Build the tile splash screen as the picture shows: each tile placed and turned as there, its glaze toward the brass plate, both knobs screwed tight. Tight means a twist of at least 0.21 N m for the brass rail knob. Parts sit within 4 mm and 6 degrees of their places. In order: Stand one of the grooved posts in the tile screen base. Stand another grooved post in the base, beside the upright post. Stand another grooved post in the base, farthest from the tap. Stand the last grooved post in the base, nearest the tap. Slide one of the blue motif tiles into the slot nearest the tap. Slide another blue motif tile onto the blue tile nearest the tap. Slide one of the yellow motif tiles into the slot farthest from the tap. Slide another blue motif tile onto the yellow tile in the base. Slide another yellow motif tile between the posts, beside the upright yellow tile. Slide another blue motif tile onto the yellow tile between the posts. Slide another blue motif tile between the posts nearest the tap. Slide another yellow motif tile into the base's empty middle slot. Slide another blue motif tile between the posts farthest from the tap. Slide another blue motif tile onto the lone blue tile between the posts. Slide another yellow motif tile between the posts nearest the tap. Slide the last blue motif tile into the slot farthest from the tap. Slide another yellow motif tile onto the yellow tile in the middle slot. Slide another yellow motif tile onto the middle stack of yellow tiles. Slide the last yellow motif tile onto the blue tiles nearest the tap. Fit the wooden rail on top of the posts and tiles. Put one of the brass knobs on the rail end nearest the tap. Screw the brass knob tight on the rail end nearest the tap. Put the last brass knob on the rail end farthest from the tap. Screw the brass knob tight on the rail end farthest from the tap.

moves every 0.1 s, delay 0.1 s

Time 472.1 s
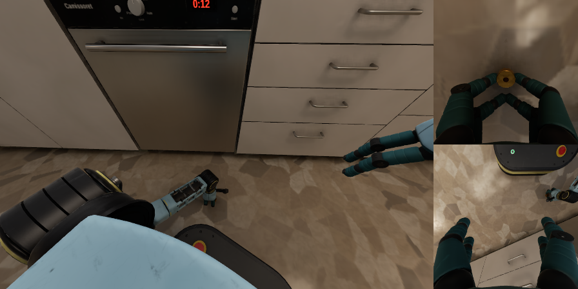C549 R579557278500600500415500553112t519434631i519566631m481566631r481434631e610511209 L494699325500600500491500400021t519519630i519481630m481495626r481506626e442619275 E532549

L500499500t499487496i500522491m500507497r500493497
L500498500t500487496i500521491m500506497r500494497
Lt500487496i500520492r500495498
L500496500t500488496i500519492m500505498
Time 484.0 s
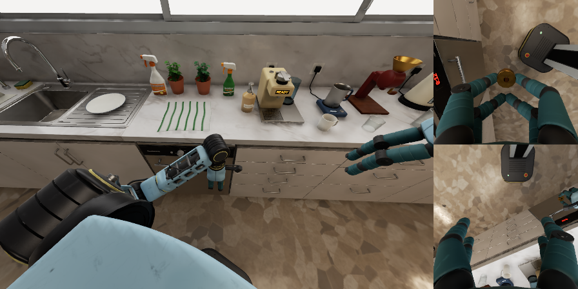C549 R579555278500600500415500553112t519434631i519566631m481566631r481434631e609512208 L502640320500600500491500400022t518520631i519481630m481494626r481506627e437615290 E532549

R499471499e500472501 L499472499e500472500
R499471499e500472501 L499471499e500471501
R499471499e500471501 L499471499e501471501
R499471499e500471500 L500471499e501471501
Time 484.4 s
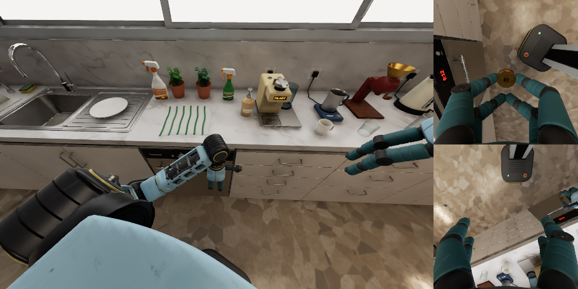C549 R579555278500600500415500553112t519434631i519566631m481566631r481434631e609512208 L502640320500600500491500400022t518520631i519481630m481494626r481506627e437615290 E532549

R499471499e500471500 L500471499e501471500
R499471498e500471500 L500471499e501471500
R499471498e500471501 L499470499e501471500
R499472498e500472501 L499471499e500471500
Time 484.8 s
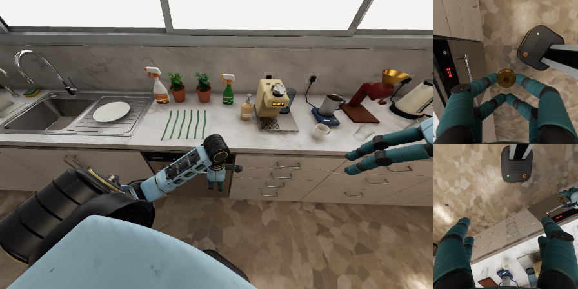C549 R579555278500600500415500553112t519434631i519566631m481566631r481434631e609512208 L502641320500600500491500400022t518520631i519481630m481494626r481506627e437615290 E532549

R499474499e501473501 L499474499e500471500
R499478499e501475501 L499478499e499473499
R499482499e501480501 L499483499e499478499
R500487499e501485501 L499487499e500484500
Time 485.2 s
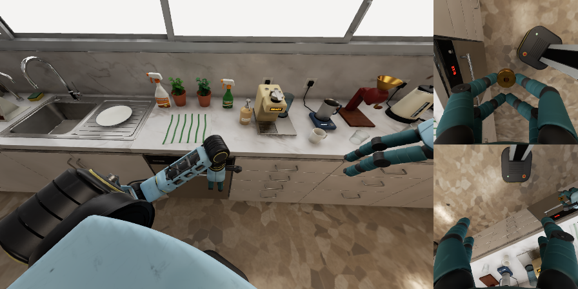C549 R579556278500600500415500553112t519434631i519566631m481566631r481434631e609512208 L502642320500600500491500400022t518520631i519481630m481494626r481506627e437615290 E532549

R500491499 L500491499
L500495499
hold
hold
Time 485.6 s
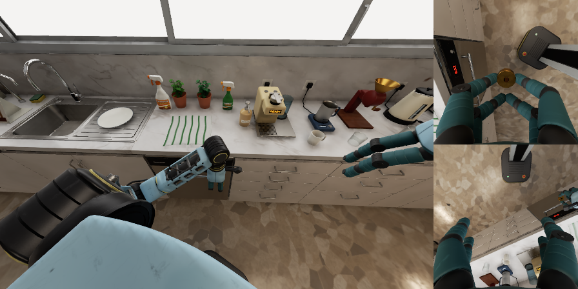C549 R579557278500600500415500553112t519434631i519566631m481566631r481434631e609511208 L502642320500600500491500400022t518520631i519481630m481494626r481506627e437614290 E532549

hold
B500501500
B499503500
B497506500
B495510500
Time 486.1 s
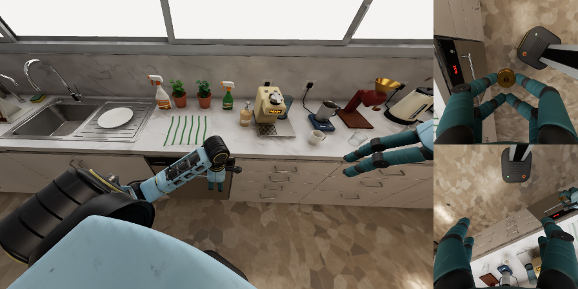C549 R579557278500600500415500553112t519434631i519566631m481566631r481434631e609511208 L502642320500600500491500400022t518520631i519481630m481494626r481506627e437614290 E532549

R496499499 B494514500
B493518500
B491521500
B489524500
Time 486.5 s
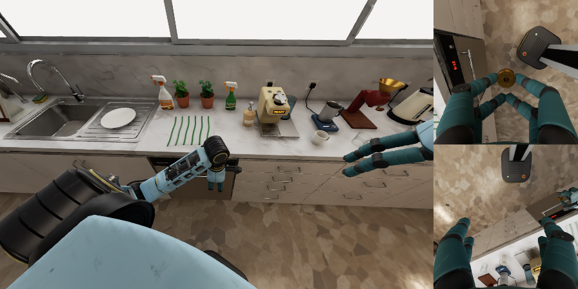C549 R579557278500600500415500553112t519434631i519566631m481566631r481434631e610511208 L502642320500600500491500400022t518520631i519481630m481494626r481506627e437614290 E532549

B488527500
B487531500
B485534500
B484537500
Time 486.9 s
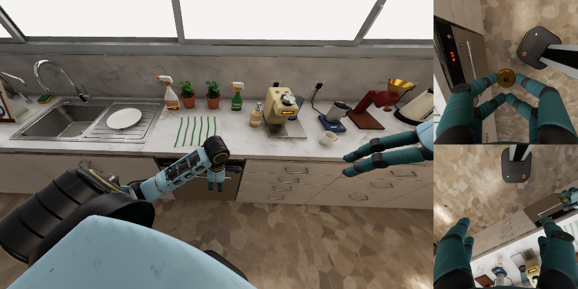C549 R579557278500600500415500553112t519434631i519566631m481566631r481434631e610511208 L502642320500600500491500400022t518520631i519481630m481494626r481506627e438614290 E532549

B483541500
B482544500
B480546500
B479549500
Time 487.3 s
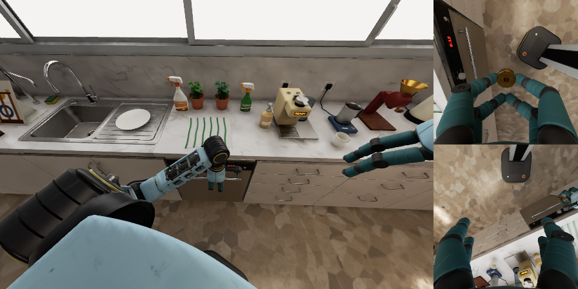C549 R579557278500600500415500553112t519434631i519566631m481566631r481434631e611511208 L502642320500600500491500400022t518520631i519481630m481494626r481506627e439614289 E532549

B478552499
B477554499
B475556500
B474559500
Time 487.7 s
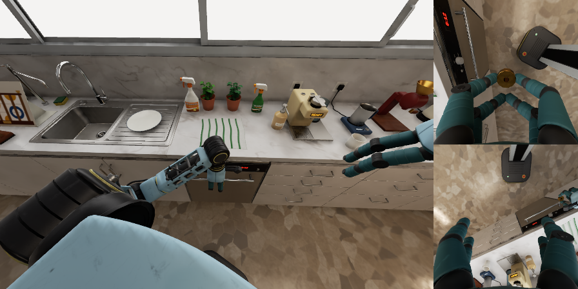C549 R579557278500600500415500553112t519434631i519566631m481566631r481434631e612511208 L502642320500600500491500400022t518520631i519481630m481494626r481506627e440614289 E532549

B474561500
B473563500
B472565500
B471567500
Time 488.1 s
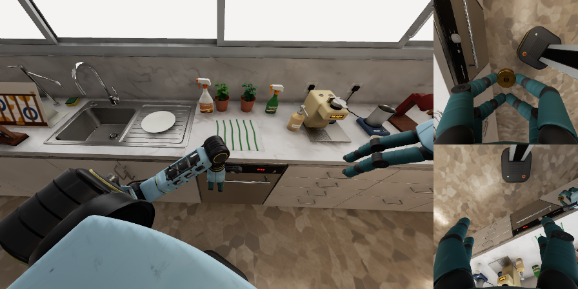C549 R579557278500600500415500553112t519434631i519566631m481566631r481434631e613511208 L502642320500600500491500400022t518520631i519481630m481494626r481506627e440614289 E532549

B471568500
B470569500
B470571500
B469572500
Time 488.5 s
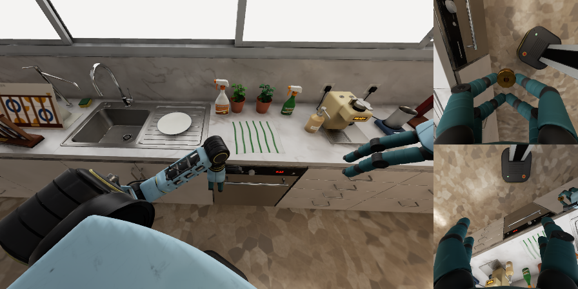C549 R579557278500600500415500553112t519434631i519566631m481566631r481434631e613511208 L502642320500600500491500400022t518520631i519481630m481494626r481506627e441614289 E532549

B469573500
Lt501488496i499518493 B468573500
Li499518493 B468574499
Li499518493 B468574499
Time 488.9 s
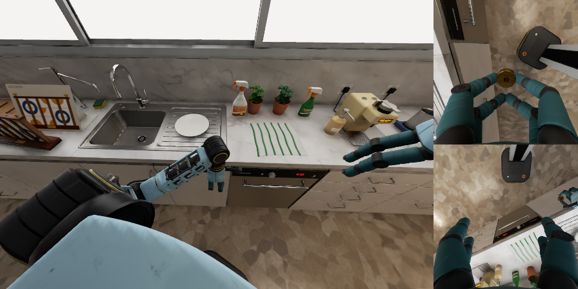C549 R579557278500600500415500553112t519434631i519566631m481566631r481434631e613511208 L502642320500600500491500400022t518520631i519481630m481494626r481506627e441614289 E532549

L499499499i499518493 B468574500
Li499518493 B468574500
Li499518493 B468574500
B469574500
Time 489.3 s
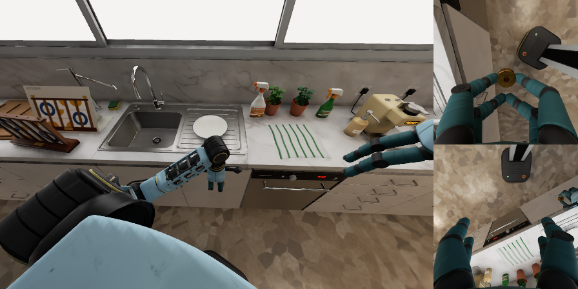C549 R579557278500600500415500553112t519434631i519566631m481566631r481434631e613511208 L502642320500600500491500400022t519520631i519481630m481494626r481506627e441614289 E532549

B469573500
B469572500
B469571500
B469571500
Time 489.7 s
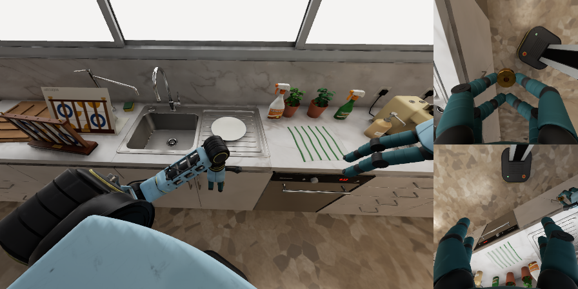C549 R579557278500600500415500553112t519434631i519566631m481566631r481434631e613511208 L502642320500600500491500400022t519520631i519481630m481494626r481506627e441614289 E532549

B470570499
B471568500
B472566500
B472565500
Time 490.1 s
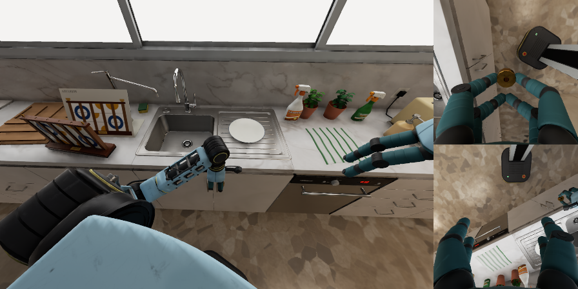C549 R579557278500600500415500553112t519434631i519566631m481566631r481434631e613511208 L503642320500600500491500400022t519520631i519481630m481494626r481506627e441614289 E532549

B473563500
B474561500
B475559500
B475556499
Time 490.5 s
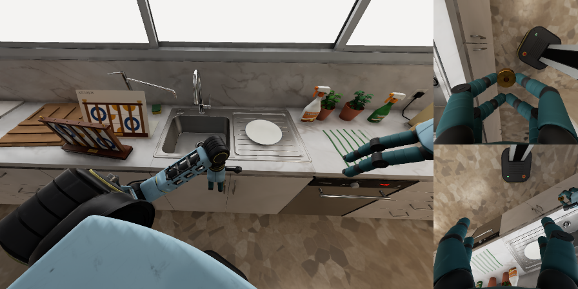C549 R579557278500600500415500553112t519434631i519566631m481566631r481434631e613511208 L503642320500600500491500400022t519520631i519481630m481494626r481506627e441614289 E532549

B476554500
B478551500
B479549500
B480546500
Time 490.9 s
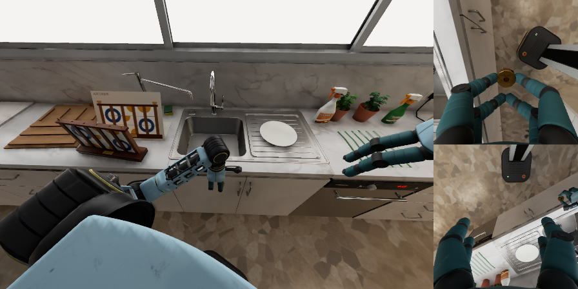C549 R579557278500600500415500553112t519434631i519566631m481566631r481434631e612511208 L503642320500600500491500400022t519520631i519481630m481494626r481506627e440614289 E532549

B481544500
B483540500
B484537500
B486534500
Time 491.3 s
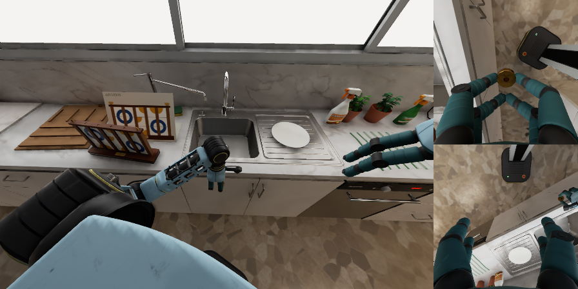C549 R579557278500600500415500553112t519434631i519566631m481566631r481434631e612511208 L503642320500600500491500400022t519520631i519481630m481494626r481506627e440614289 E532549

B487531500
B488527500
B489524500
B491521499
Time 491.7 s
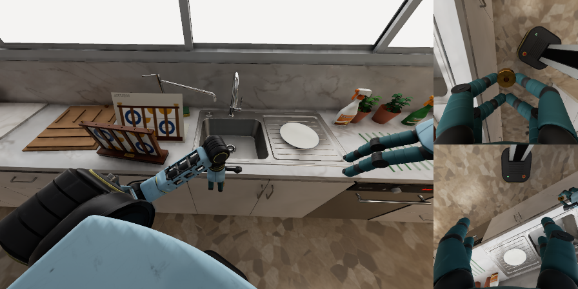C549 R579557278500600500415500553112t519434631i519566631m481566631r481434631e610511208 L503642320500600500491500400022t519520631i519481630m481494626r481506627e437614290 E532549

B493517499
B495513500
B496510501
B497507500
